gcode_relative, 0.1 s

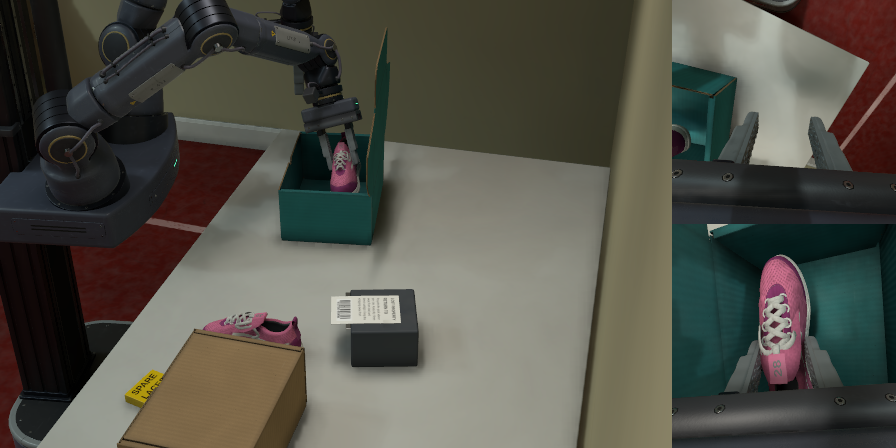R 555 -11 115, 28 -38 -88, -95 1 -31, 40. L 433 206 187, 0 0 -100, -15 99 0, 50. Base. Camera 776 -1742 1046, -12 84 -53, 99 13 -2

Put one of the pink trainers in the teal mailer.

T1 G91 G1 X4.2 Y0.8 Z-16.3 A0.0 B0.0 C0.0 S30.6
